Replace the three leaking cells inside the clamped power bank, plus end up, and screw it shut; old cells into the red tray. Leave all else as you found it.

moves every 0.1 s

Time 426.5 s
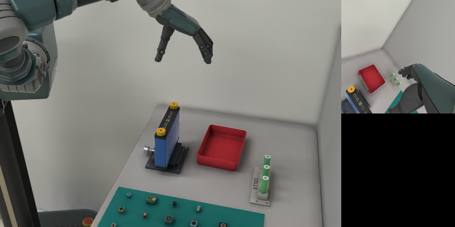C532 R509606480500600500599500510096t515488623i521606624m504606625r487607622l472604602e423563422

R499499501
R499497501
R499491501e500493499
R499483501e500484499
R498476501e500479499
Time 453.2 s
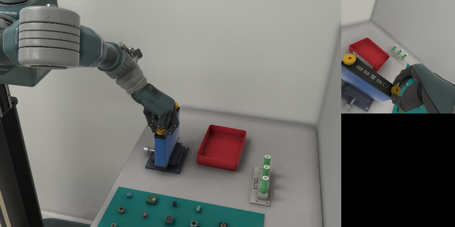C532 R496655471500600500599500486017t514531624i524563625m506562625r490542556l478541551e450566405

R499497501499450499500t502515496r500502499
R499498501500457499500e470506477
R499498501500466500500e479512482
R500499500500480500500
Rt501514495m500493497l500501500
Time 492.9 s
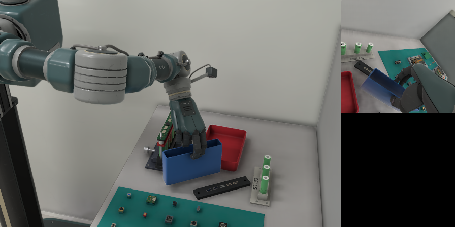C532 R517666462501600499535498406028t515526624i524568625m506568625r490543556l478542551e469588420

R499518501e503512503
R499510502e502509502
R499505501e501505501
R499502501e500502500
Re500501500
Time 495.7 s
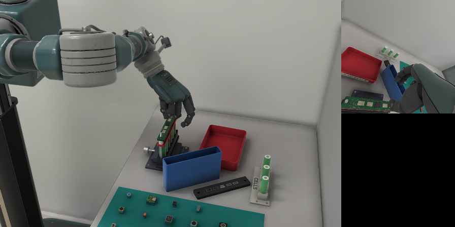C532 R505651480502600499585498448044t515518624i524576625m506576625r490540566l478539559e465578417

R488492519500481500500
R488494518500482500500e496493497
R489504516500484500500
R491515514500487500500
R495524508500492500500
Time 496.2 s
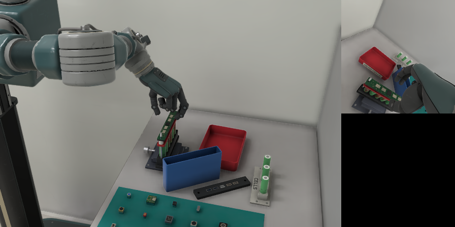C532 R500653488502600499597498474044t515518624i524576625m506576625r490540566l478539559e465577417

R498527503
R499522501
R499514501
R499506501e501502501
hold
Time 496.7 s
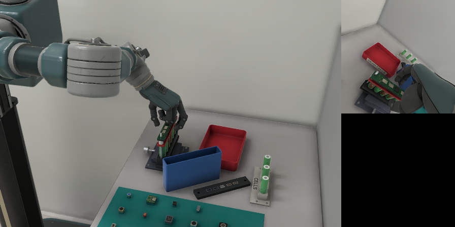C532 R500662488502600499597498475044t515518624i524576625m506576625r490540566l478539559e467584418

hold
hold
Rt500505500i500495500m500495500
Rt500511500i500490500m500489500
Rt500511500i500489500m500488500
Rt500510500i500489500m500489500
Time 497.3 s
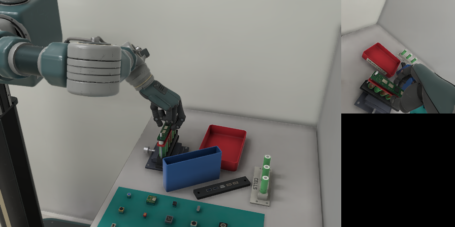C532 R500662488502600499597498475023t515528624i524566625m506565625r490540566l478539559e467583418

Rt500502500i500496500m500495500
Rt500502500m500500499
Ri500499500m500498499
Rt501509498i499496499m500494498r500500498l501500498
Rt502515496i499492498m499491497r500500497
Rt502515495i499492497l501501497
Rt502515495i499491497m499490496r500500497
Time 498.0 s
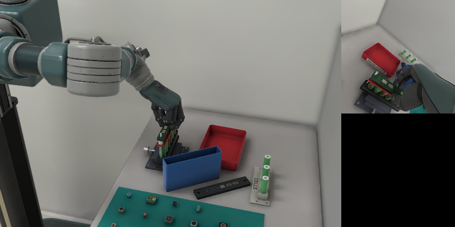C532 R500662488502600499597498475017t515532624i524563625m506563625r490540563l479540557e467583418

Rr500500497l501500498
R499495501l500500498
R499489501r500500497l500500498
R499480502
R499472502r500501497l500501498
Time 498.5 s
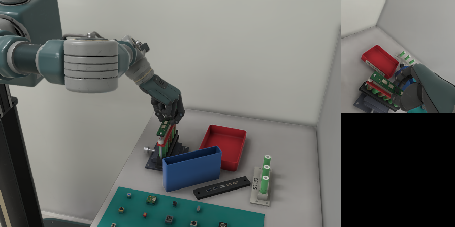C532 R500656488502600499597498475016t515531624i524562625m506562625r490540559l479540554e466581417

R499470509500499500500e497481503
R500474523500498500500e505482514
R502484537500497500500t501516495r500501498l500501498e514489528
R503494547500497500500e520498539
R503500552500496500500e521502544
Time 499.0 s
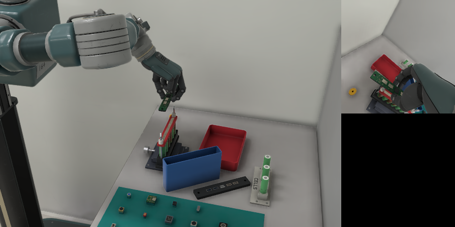C532 R501647505502600500598498480016t515531624i524562625m506562625r490542556l478542551e470574428

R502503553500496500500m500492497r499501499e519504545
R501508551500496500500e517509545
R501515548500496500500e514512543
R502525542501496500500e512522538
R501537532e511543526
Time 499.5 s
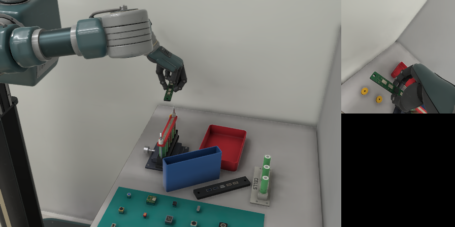C532 R503655529501600500599499487016t515531624i524562625m507562625r490542556l478542551e479580452

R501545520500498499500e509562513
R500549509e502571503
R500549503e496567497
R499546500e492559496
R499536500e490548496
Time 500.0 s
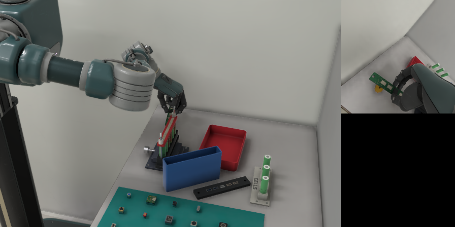C532 R503680533502600499599498488010t515535623i523559624m506559624r490542556l478542551e479613455

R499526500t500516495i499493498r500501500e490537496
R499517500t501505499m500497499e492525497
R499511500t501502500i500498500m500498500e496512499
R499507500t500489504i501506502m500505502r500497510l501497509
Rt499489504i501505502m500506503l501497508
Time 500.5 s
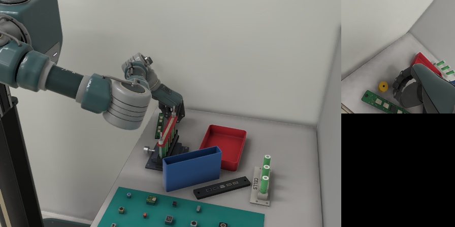C532 R503688533502600500599498489002t516540622i523558624m506556624r490541561l479540555e476625454

Rm500506502
Ri500501501r500500502
Rr500500501l500500501
hold
R499498501t500496500i500504500m500504500
R499491501t500490500i500510500m500510500
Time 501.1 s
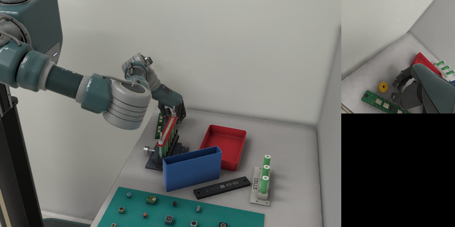C532 R503688533502600500599498488014t515533624i524561625m506561625r490540566l479539560e476625454

R498482500t500490500i500510500m500510500
R495471500500499500500
R490466500
R482467499500497501500e504483496
R478475498500496502500
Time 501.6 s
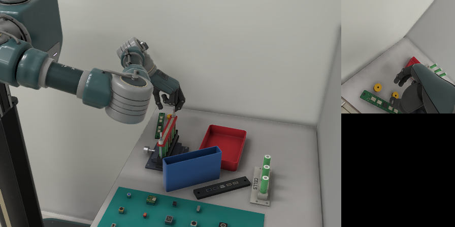C532 R498673533502600500600498491033t515523624i524571626m506571625r490540566l479539560e478618452

R481483498
R487491500499499501500
R494496501
R499499501500499500500
hold
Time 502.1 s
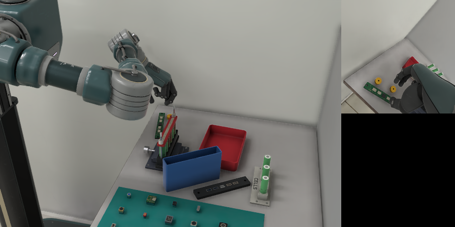C532 R493668532500600500600500494033t515523624i524571625m506571625r490540566l479539560e478616452

R499500500
Rt500499500i500501500
Rt500494501i499508501m500493497
Rt500482502i496520502m499482483
Rt500472500i494527500m499474464
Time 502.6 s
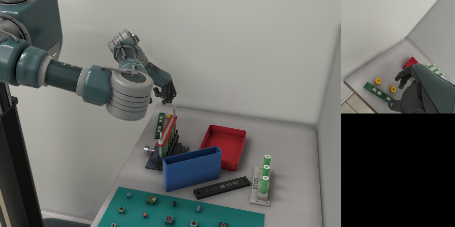C532 R493668532500600500600500494045t515512626i522585628m505557614r490540566l479539560e478616451

Rt500472498i493526497m500481456
Rt500481497i495515496
Rm501498488
Rm501500495
hold
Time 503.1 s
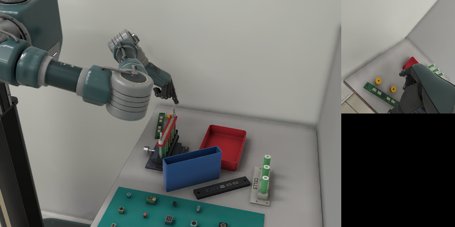C532 R493668532500600500600500494070t515488623i515602625m506543576r490540566l479539560e478616451

hold
R499505501t500508501i499497500
R499511501t500514501i500491500
R500519500t500515500i500490500
R500526499t500512495
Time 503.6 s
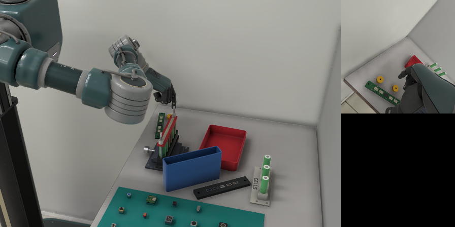C532 R493675532500600500600500494050t515502624i515591626m507544574r490540566l479539560e477619451

R499529499t500512488i500492491e496513499
R499527500t501511484i501489483e497510500
R499521500t501509487i501489483
R499514500t501511493i501491490
Rt500503499i499501501
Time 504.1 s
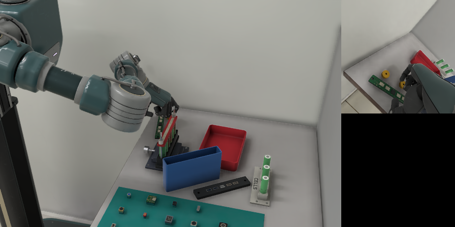C532 R493686532500600500600500494026t516520607i516576608m507544574r490540566l479539560e476624451

Rt500505499i500496499m500500499r500500499l500500499
R499500501i500495499m499500500r500501500l501500500
Ri500498498
Ri500497500m500500501
Ri500497499m501500500r500500499
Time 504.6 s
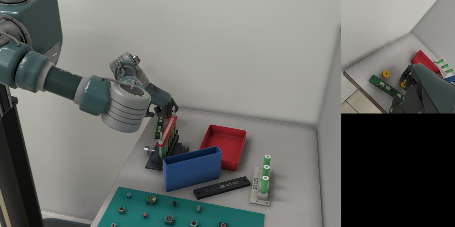C532 R493686532500600500600500494021t516523606i517572608m506544574r490541566l479539560e476625451

R500500500t500498500i500498500r500499500
Rt501500500i500499500
Rt501504499i501496499m500500498r500500499l500500499
Rt500501500i500499500m499500500r500501500l499500500
Ri500501500r500501500
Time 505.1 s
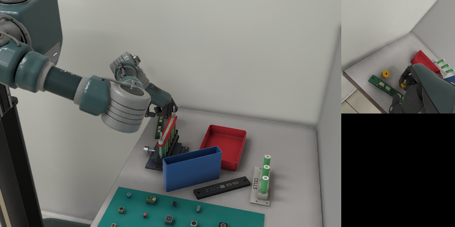C532 R493686532500600500600500494017t517524606i517569607m506544573r490540566l478539559e476625451

Rr500500501l500500501
R499503500m500500501
R499508500l501500500
R499513500
R499514500
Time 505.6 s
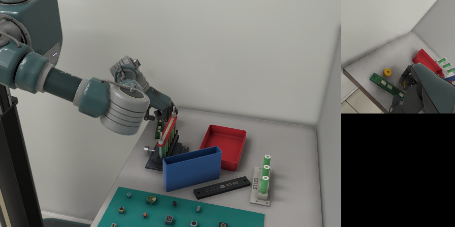C532 R493690531500600500600500494020t517523606i517571607m506544574r490540566l479539560e475626451

R499512500
R499509500
R499506500
hold
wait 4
R499501500
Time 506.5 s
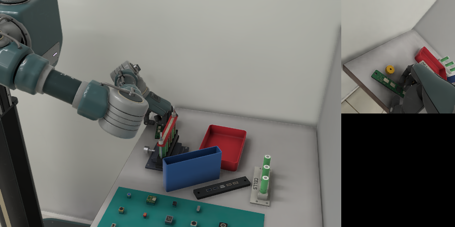C532 R493693531500600500600500494020t517523606i517571607m506544574r490540566l479539560e474629451

hold
R499501501
hold
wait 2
Rt501505500i501495500
hold
